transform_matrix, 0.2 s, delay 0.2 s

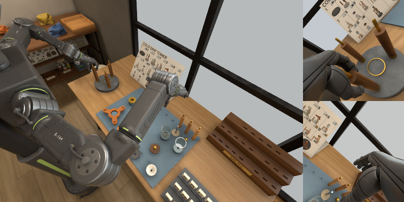R 519 -442 335, 0 0 -100, 100 0 0, 81, tips 13 -10 103, 18 89 104, 3 90 105, -11 90 102, -24 88 86. L 419 215 147, -3 0 -100, -99 13 3, 29, tips 12 -19 104, 20 -60 105, 5 -60 105, -8 -35 54, -18 -32 48. Base. Camera 169 -658 820, 44 44 -78, 74 -67 3
right matrix: 0.001 1.000 -0.002 0.519 1.000 -0.001 -0.001 -0.442 -0.001 -0.002 -1.000 0.335; gripper: 0.081; thumb: 0.013 -0.010 0.103; index: 0.018 0.089 0.104; middle: 0.003 0.090 0.105; ring: -0.011 0.090 0.102; little: -0.024 0.088 0.086
left matrix: -0.128 -0.991 -0.027 0.419 -0.992 0.128 0.000 0.215 0.003 0.026 -1.000 0.147; gripper: 0.029; thumb: 0.012 -0.019 0.104; index: 0.020 -0.060 0.105; middle: 0.005 -0.060 0.105; ring: -0.008 -0.035 0.054; little: -0.018 -0.032 0.048
base: 0.000 0.000 0.000

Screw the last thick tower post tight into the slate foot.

right matrix: 0.000 1.000 -0.003 0.519 1.000 0.000 0.000 -0.442 0.000 -0.003 -1.000 0.335
left matrix: 0.488 -0.873 -0.005 0.421 -0.872 -0.488 -0.018 0.209 0.013 0.013 -1.000 0.147; index: 0.020 -0.059 0.105; ring: -0.008 -0.034 0.054; little: -0.018 -0.033 0.049
